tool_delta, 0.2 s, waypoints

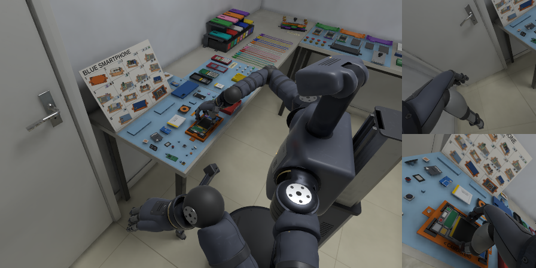R 70 767 881, -1 100 1, -84 -2 54, 55, tips 14 11 124, 23 81 125, 6 81 125, -10 40 66, -22 40 59. L -61 581 272, 0 100 0, 93 0 -37, 96, tips 15 12 123, 21 -106 124, 4 -106 125, -13 -107 122, -28 -104 102. Base. Camera 800, 5 69 72, 100 -7 0

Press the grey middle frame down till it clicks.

R499499519501500500498t503503501i500501501m501501501r500500501l500500500 L501497500500500500500 B500500500
